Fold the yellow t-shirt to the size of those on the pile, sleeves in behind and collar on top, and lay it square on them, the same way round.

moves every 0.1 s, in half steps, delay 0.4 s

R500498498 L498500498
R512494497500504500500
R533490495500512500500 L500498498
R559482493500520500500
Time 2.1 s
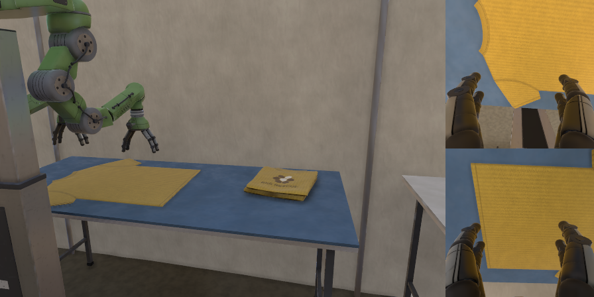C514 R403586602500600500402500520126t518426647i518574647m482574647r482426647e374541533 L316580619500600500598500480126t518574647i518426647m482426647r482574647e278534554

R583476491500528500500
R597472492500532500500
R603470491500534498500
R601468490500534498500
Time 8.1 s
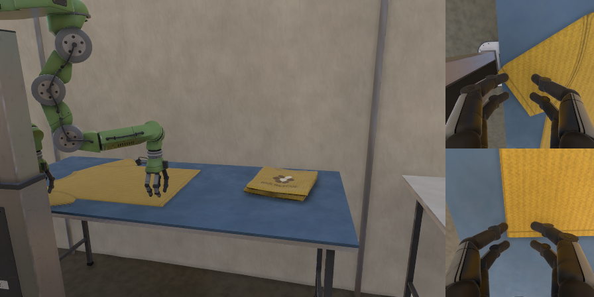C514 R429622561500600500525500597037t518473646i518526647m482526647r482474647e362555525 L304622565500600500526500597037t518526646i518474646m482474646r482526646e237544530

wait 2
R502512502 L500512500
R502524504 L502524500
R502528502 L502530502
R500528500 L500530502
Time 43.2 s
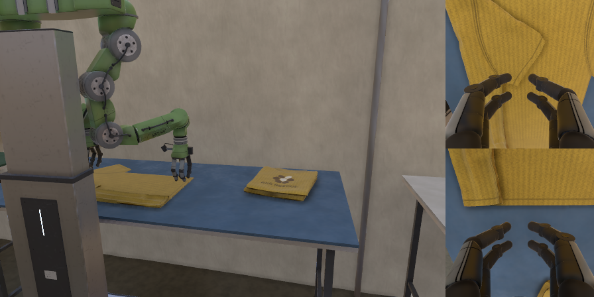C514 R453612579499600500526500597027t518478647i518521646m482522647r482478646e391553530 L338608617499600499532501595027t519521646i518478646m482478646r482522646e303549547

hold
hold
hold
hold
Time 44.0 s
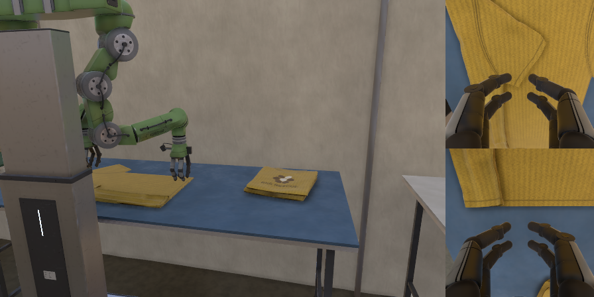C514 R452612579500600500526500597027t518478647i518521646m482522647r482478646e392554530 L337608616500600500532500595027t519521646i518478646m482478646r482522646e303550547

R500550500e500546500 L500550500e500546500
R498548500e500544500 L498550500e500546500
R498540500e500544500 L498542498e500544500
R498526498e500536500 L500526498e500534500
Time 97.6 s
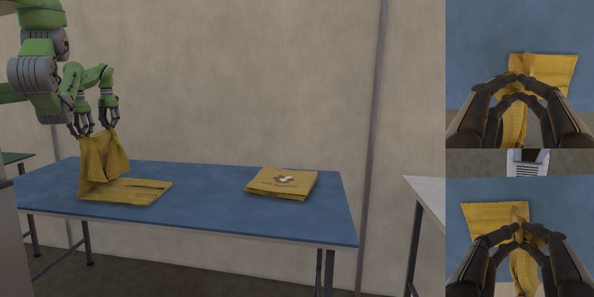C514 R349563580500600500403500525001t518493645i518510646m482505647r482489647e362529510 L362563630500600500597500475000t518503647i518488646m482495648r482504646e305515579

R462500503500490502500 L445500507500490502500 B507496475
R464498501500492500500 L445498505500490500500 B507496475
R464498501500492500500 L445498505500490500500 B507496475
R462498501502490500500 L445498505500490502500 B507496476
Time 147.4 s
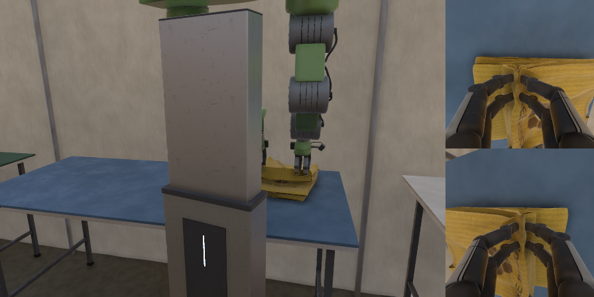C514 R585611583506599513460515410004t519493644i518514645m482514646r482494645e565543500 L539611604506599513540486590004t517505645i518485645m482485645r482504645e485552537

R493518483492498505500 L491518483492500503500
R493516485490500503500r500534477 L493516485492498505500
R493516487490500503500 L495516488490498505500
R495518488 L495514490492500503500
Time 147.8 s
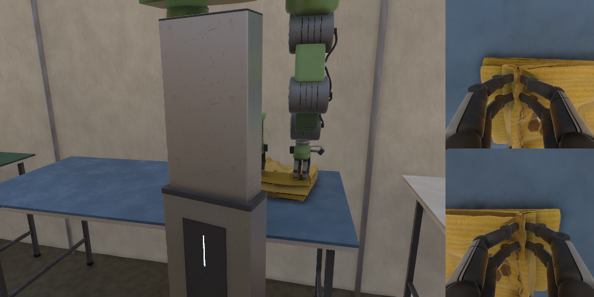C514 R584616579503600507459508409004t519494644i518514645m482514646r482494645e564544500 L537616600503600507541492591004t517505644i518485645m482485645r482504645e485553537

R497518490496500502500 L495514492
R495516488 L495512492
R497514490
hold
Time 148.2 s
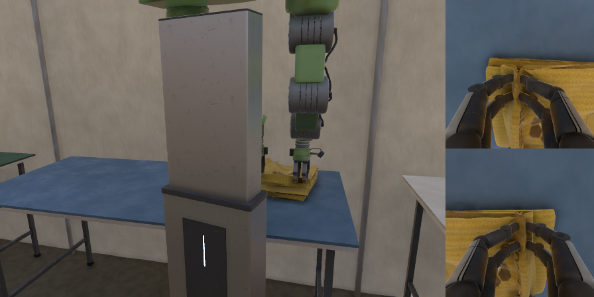C514 R583618577501600501459502409004t519494644i518514645m482514646r482494644e565543502 L536619598501600501540499592004t517505644i518484645m482485645r482504644e486552538

Rm500462476
hold
hold
hold
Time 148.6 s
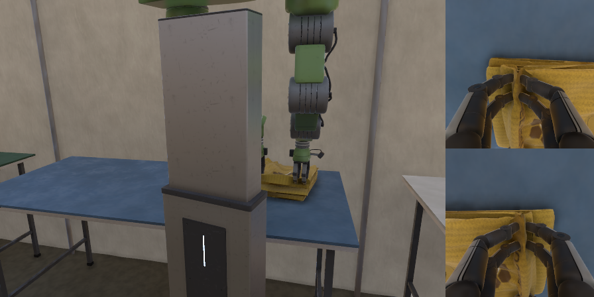C514 R582619577500600501459501409004t519494644i518514645m482514646r482494644e565544502 L536619597501600501540499591004t517504644i518484645m482485645r482504644e486552538

R499508492 L496506496
R499502494 L496502496
L496502496
R499504494
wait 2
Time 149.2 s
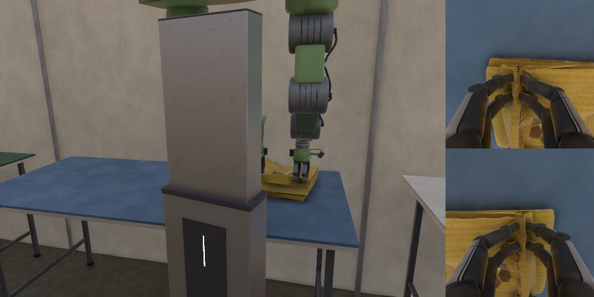C514 R582618577500600501459501409004t519494644i518514645m482514646r482494644e565544502 L536619597501600500540499592004t517504644i518484645m482485645r482504644e486552538

hold
hold
hold
hold
hold
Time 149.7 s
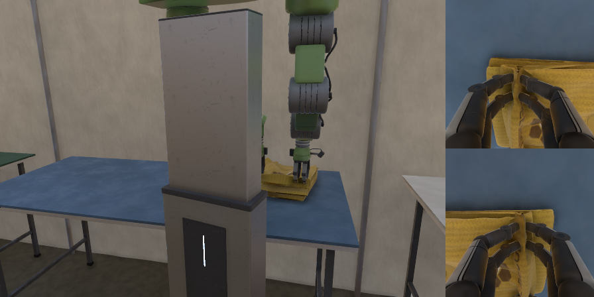C514 R582618577500600501459501409004t519494644i518514645m482514646r482494644e565543502 L536619597501600500540500591004t517504644i518484645m482485645r482504644e486552538

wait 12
R498498496
R500490498
R500486500
R500482500
R498482498
R497484494
R495492490
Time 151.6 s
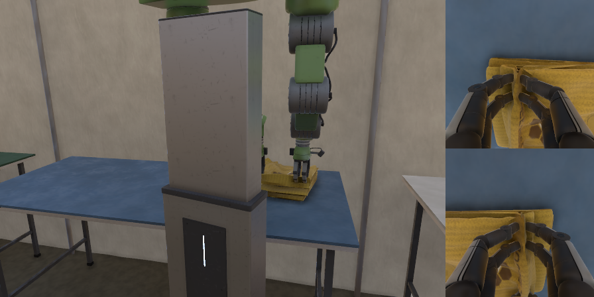C514 R583617577500600500459500409004t519494644i518514645m482514646r482494644e565543502 L536619597501600500540500591004t517504644i518484645m482485645r482504644e486552538

R495500488
R497506492
R498510496
R500514500
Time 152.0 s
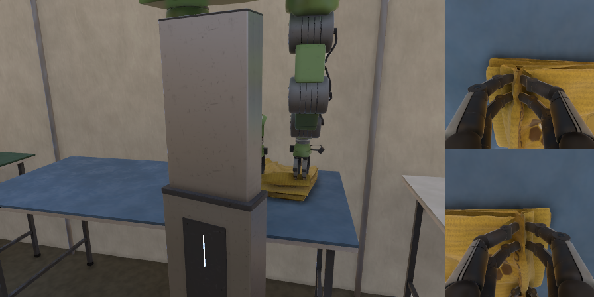C514 R582613577500600500459500409004t519494644i518514645m482514646r482494644e565542502 L536619597501600500540500591004t517504644i518484645m482485645r482504644e486552538

R502514502
R504512504
R502514504
R500512502
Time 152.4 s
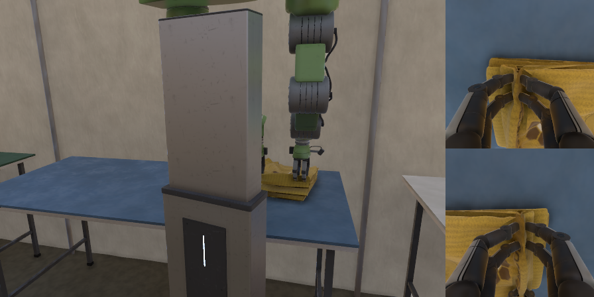C514 R582615575500600500459500409004t519494644i518514645m482514646r482494644e565543500 L536619597501600500540500591004t517504644i518484645m482485645r482504644e486552538

R500508502
hold
hold
hold
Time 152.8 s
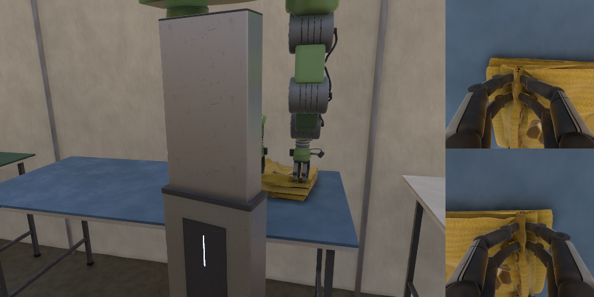C514 R582618577500600500459500409004t519494644i518514645m482514646r482494644e565543502 L536619597501600500540500591004t517504644i518484645m482485645r482504644e486552538

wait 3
Rt499520489i500467480m500464478r500532479 L496502498t501479488i500533481m500533481r500469479
R498500496t499506496i500481490m500479489r500516491 L496502496t501493495i500520490m500519490r500485490
R497500494t499485502i500505499m500504498r500488500 L497502494t501516501i500496499m500496499r500513500
R497500492t500473503i500519501m500519500r500473502 L497502494t501527502i500482501m500482501r500529502
R497500494t500472503i500523502m500522501r500471502 L497502494t501529502i500478502m500478502r500531502
R499500494t500482501m500518501r500475501 L497500494t501523501r500528501
R497500494t500495500i500507500m500507500r500491500 L497498494t501515500i500492501r500513501
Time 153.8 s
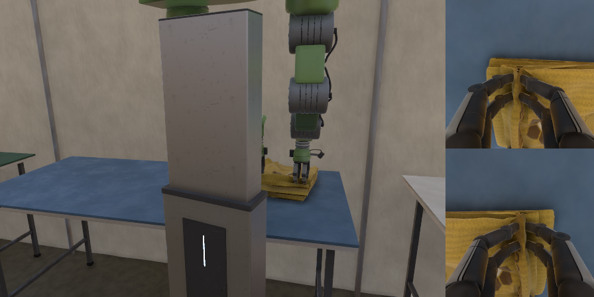C514 R582619577500600500459500409005t519494644i518514645m482515646r482494645e565544502 L536619597501600500540500591005t517505644i518484645m482485645r482504644e486552538

R497498494m500502500 L497500494i500496500m500496500r500505500
R497500494i500499500m500499500 L497500494t500496500i500507499m500506499r500493500
R497500494t500505499i500492499m500492499r500508499 L497500494t499482498i500521495m500521496r500478496
R497500494t500509498i500486498m500486498r500514498 L497498494t499472494i500535489m500535489r500465490
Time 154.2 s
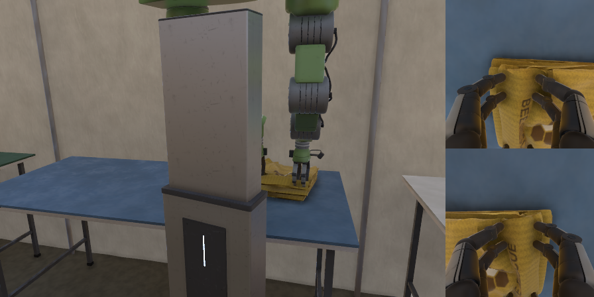C514 R582619576500600500459500409052t519465647i518533647m482533646r482466646e565544501 L536619596500600500540500591053t519536646i518467646m482467647r482534646e485553538

R497498492t500509498i500487498 L497498494t500473492i500533487m500534487r500465487
Rt500506499i500493499 L497500494t500484496i500518495m500518494r500481494
R497498494t500503500m500498500r500502500 L497500492t500495501i500503502m500506501r500492500
R497500492t500501501i500500501m500500501r500500501 L497500492t500498502i500499503m500501502r500496501
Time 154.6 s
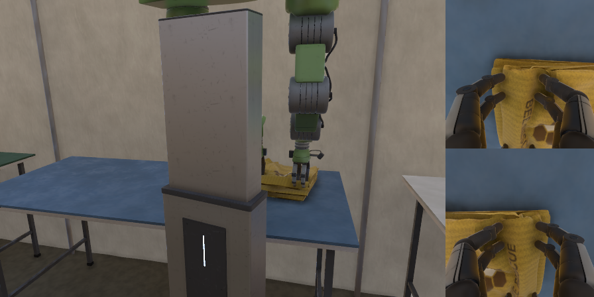C514 R581619574500600500459500409051t519466647i518533646m482533646r482465646e565544500 L535619595500600500540500591047t519535646i518472645m482471645r482531646e484553537

R497500492i500501501m500501501r500499501 L497502492t500499501i500498502m500500502r500497501
Rm500501501r500499501 L497502494t500499501i500499502r500498501
R498500496i500501501 L497500494t500500501i500498502m500499502r500499501
R498500496m500501501 Li500498502r500499501
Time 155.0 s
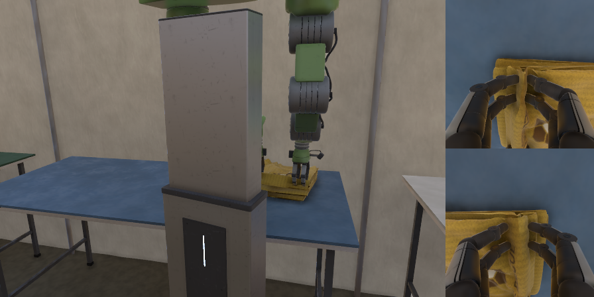C514 R581619573500600500459500409031t518475645i518521645m482521644r482477644e564544499 L535619594500600500540500591009t518517643i518492641m482490642r482514643e484553536

R498500496 L496502496m500499501r500499500
R498500496i500501500 Lr500499500
Li500499500
Rm500501500 Lm500499500r500500501
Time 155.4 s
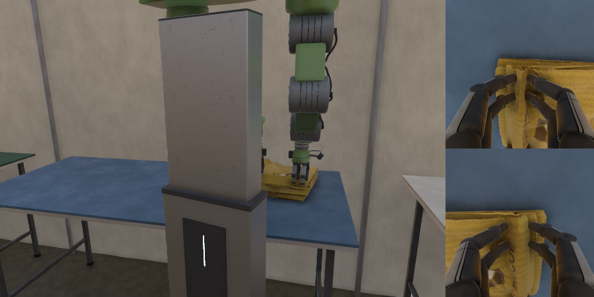C514 R580619572500600500459500409032t518475646i518522646m482523646r482475646e564545498 L534619593500600500540500591013t518518646i518488645m482487645r482516645e483553535

Lt500500501
Li500499500
Li500499501m500499501
Rr500500501 Lm500500501
hold
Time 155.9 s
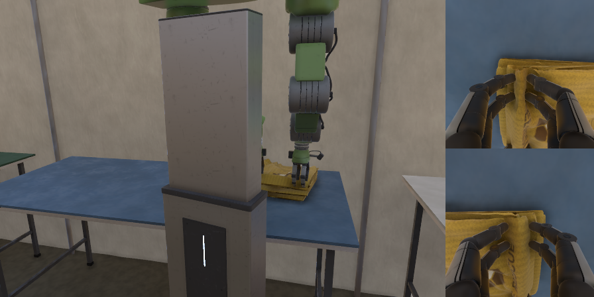C514 R580619572500600500459500409032t518475646i518523646m482524646r482475646e564545497 L534619593500600500540500591017t518518647i518486646m482486646r482517647e483553535

Li500501500
Rt500500501 Lt500499500r500498500
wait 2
Li500501500m500501500
Rm500499500
hold
Lm500499500
R498498498t500498500i500504501m500504501r500498500 L498500498t500504500i500494501m500494501r500504500
Rt500493500i500509501m500510501r500493500 L498498498t500513500i500484501m500484501r500514500
Rt500490500i500512501m500513501r500490500 L498500496t500517500i500479500m500479500r500519500
Ri500510500m500511500 L498500496t500515499i500483499m500481499r500517499
R498498496m500506500 L498500496i500490499m500489499r500511499
Rt500498500 L498498496m500496500r500504500
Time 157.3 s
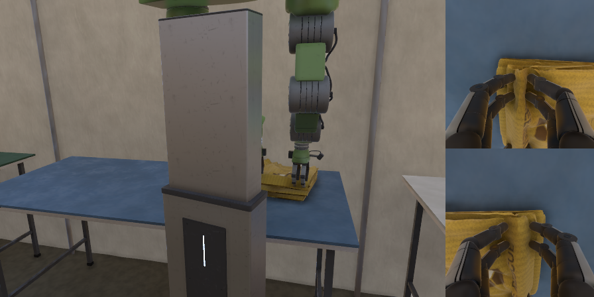C514 R580619572500600500459500409036t518473647i518525646m482525647r482473647e564545497 L534619593500600500540500591021t518520647i518484647m482483647r482519647e483553535

R498498496 L497498494t500500501
R498498496 L497498494
R496500496 L497500494t500499500i500502500m500502500r500498500
R498500496 L499500494t500495499i500508499m500508499r500492499
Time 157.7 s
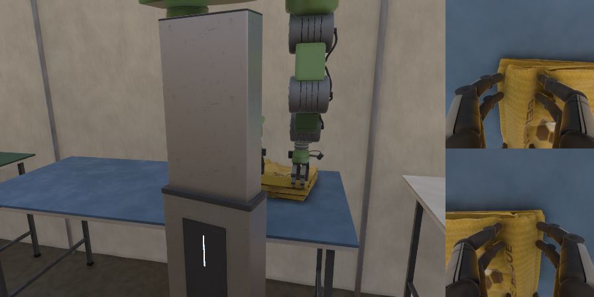C514 R580619572500600500459500409055t518465647i518536647m482536647r482465647e564545497 L534619592500600500540500591057t518537646i518465646m482463646r482537646e483553534

R498500496 L499500494t500493499i500511499m500510499r500489499
R498498496 Lt500495499i500507499m500507499r500493499
L498498496t500496500i500504500m500504500r500496500
L496498496r500498500
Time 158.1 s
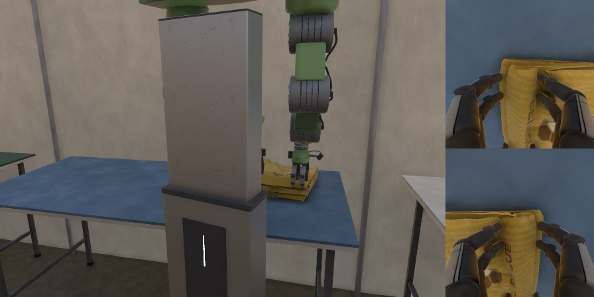C514 R580619571500600500459500409057t518464647i518536647m482537647r482464647e564545496 L533619591500600500540500591056t518536647i518465646m482464647r482536647e482553534

hold
L498500496
L498500496t500499500
hold
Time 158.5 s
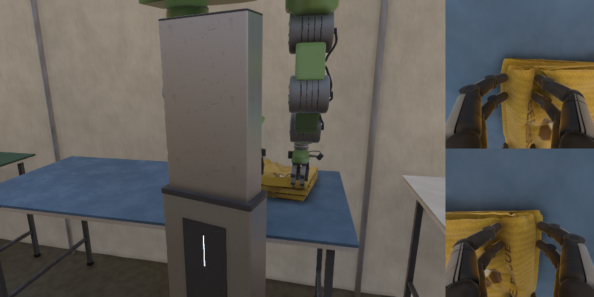C514 R580619571500600500459500409057t518464647i518536647m482537647r482464647e563545496 L533619590500600500540500591041t518530646i518473645m482472646r482529646e482553533

Lm500499500
hold
hold
R500492498 L498492498i500499500r500500501
R500482498 L498482498
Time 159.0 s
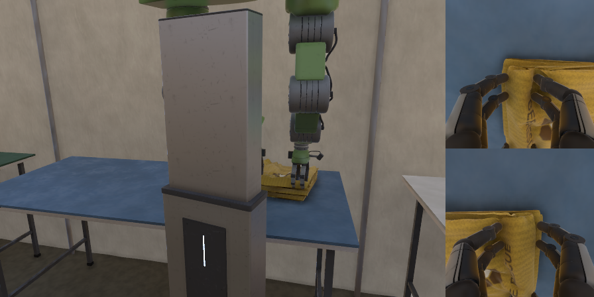C514 R580619571500600500459500409057t518464647i518536647m482537647r482464647e563545496 L533619590500600500540500591040t518529646i518474646m482472646r482528646e481553533

R498472498 L500472498
R498466498 L500464498i500499501r500499500
R500456500 L500456500i500500501
R500456498 L500456500t500505501i500493501m500494501r500506500
R498472498 L500472500t500508500i500491500m500492500r500508499
Lm500493500r500507500
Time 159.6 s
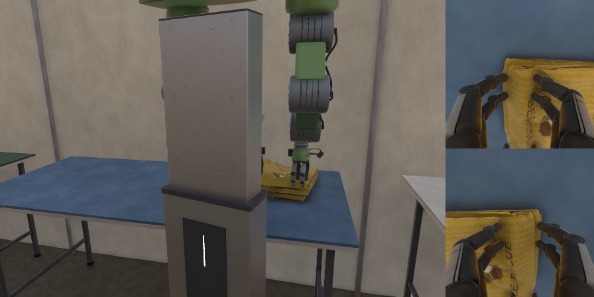C514 R580616571500600500459500409057t519464647i518536647m482537647r482464647e563544495 L533615590500600500540500591040t518529646i518473646m482472646r482529647e481553532

R500498500 L500498498m500496500
hold
hold
hold
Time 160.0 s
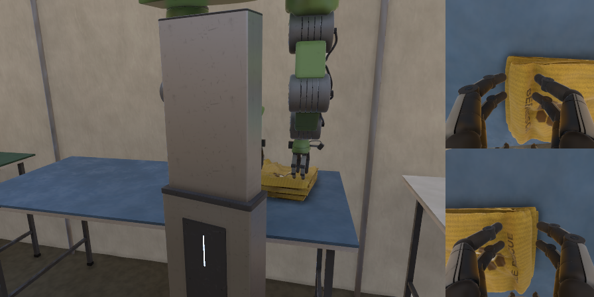C514 R580608571500600500459500409057t518464647i518536647m482537647r482464647e563542495 L533607590500600500540500591049t518533647i518468647m482468647r482532647e481551533

R504488500t500495500i500505500m500505500r500494500 L498488504t500505500i500494500m500494500r500506500
R510474503t500489500i500511500m500511500r500489500 L495474512t500511500i500489500m500488500r500512500
R516460505t500484500i500516500m500515500r500484500 L494462520t500515500i500484500m500484500r500516500
R519452508t500483500i500518500m500518500r500483500 L496454524t500517500i500482500m500482500r500518499
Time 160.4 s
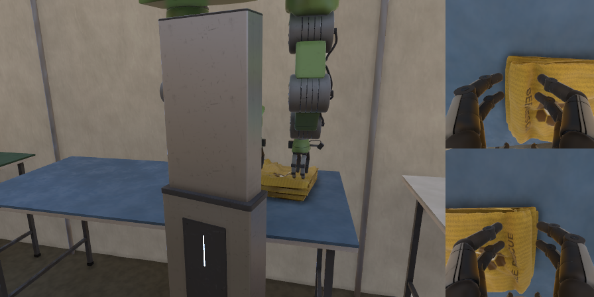C514 R580608571500600500459500409057t518464647i518536647m482537647r482464647e563542495 L533607590500600500540500591057t518537646i518464646m482464646r482536647e481551533

R523448512t500482500i500518500m500518500r500482500 L496450528t500517500i500482500m500482500r500518499
R527450512t500483499i500518499m500518499r500482499e512470521 L493450532t500518500i500482500m500482500r500518500e509490515
R529452512t500487500i500516499m500516499r500483499 L493452534t500513501i500484500m500484500r500517500
R529454514m500511499 L493454534
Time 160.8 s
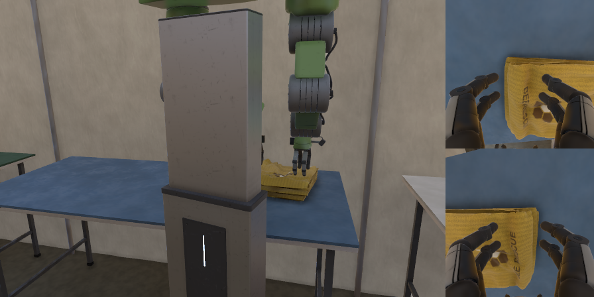C514 R582603572500600500459500409077t519453647i518546647m482546647r482454647e564540496 L532603592500600500540500591078t518547646i518454647m482454647r482546647e482550534

R529454516t500495500 L495456536t500505500
R531456517t500496499 L495456538t500504499m500499500
R533458519t500498499 L495456540t500502499
R534460521 L493460540
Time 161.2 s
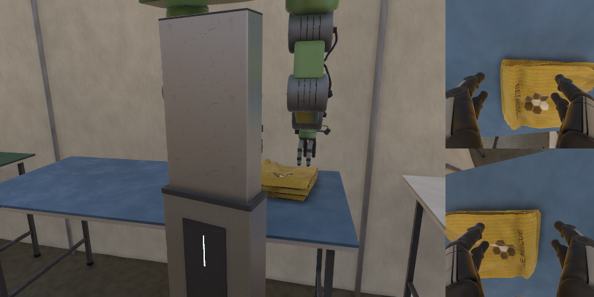C514 R587592575500600500459500409121t519431647i518569647m482569647r482431647e566535500 L531592599501600500540500591123t518569647i518430647m482431647r482570647e485547539

R536460523 L492460542
R538460523 L492462542
R538462525 L494462546
R538466525 L494464546
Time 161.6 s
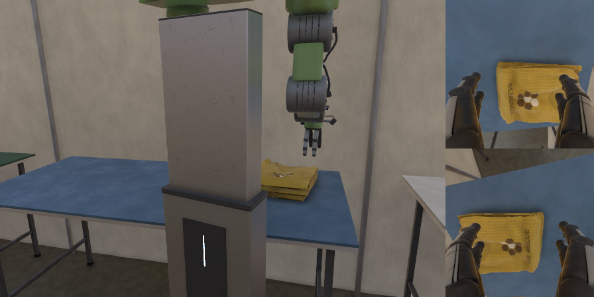C514 R594583579500600500459500409126t519426646i518574646m482574646r482426646e569530506 L530583608500600500540500591126t518575646i518426647m482426647r482575647e488541546

R532472521 L495472538
R523480514 L496480526
R512488505 L497488512
hold
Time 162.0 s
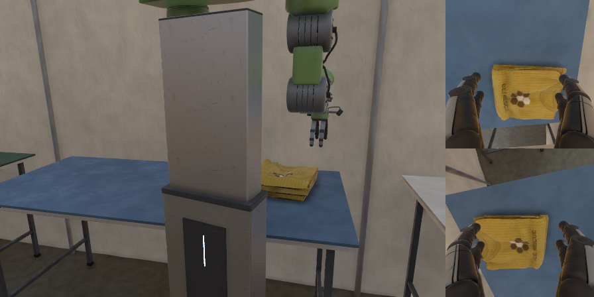C514 R602575585500600500459500409126t519426646i518574646m482574646r482426646e574524513 L529575617500600499540501591126t518574646i518426647m482426647r482574647e491535554

hold
L498498496
hold
hold
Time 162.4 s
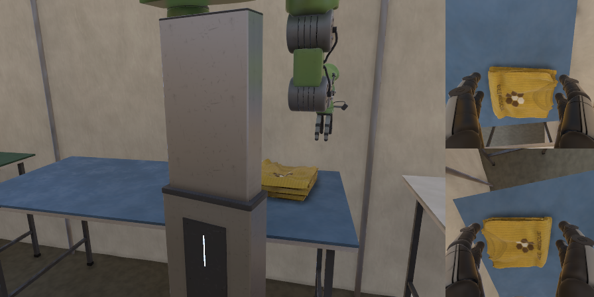C514 R608571588500600500459500409126t519426646i518574646m482574646r482426646e577520518 L528571624500600499540501591126t518574646i518426647m482426647r482574647e492531559

R500500500
R500500500
hold
hold
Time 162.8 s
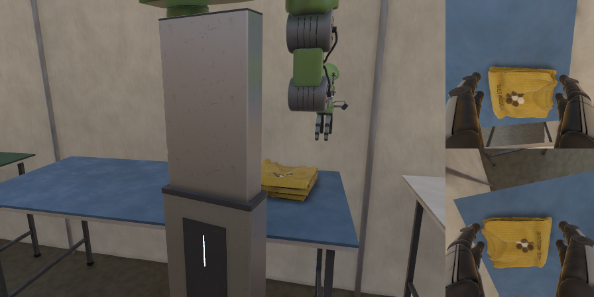C514 R608570588500600500459500409126t519426646i518574646m482574646r482426646e577520518 L528571624500600500540500591126t518574646i518426647m482426647r482574647e492531559

hold
hold
hold
hold
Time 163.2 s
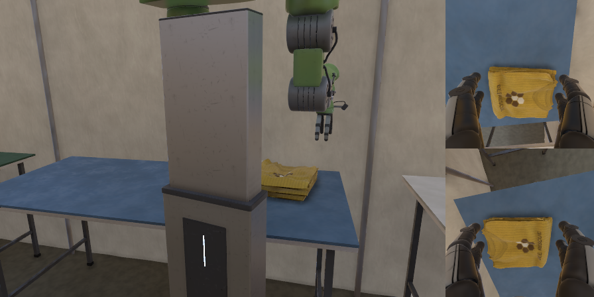C514 R608571589500600500459500409126t519426646i518574646m482574646r482426646e577520518 L528571624500600500540500591126t518574646i518426647m482426647r482574647e492531559

hold
hold
hold
hold
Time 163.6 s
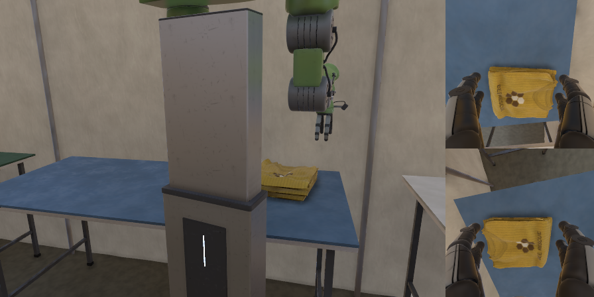C514 R608571588500600500459500409126t519426646i518574646m482574646r482426646e577520518 L528571624500600500540500591126t518574646i518426647m482426647r482574647e492531559

hold
hold
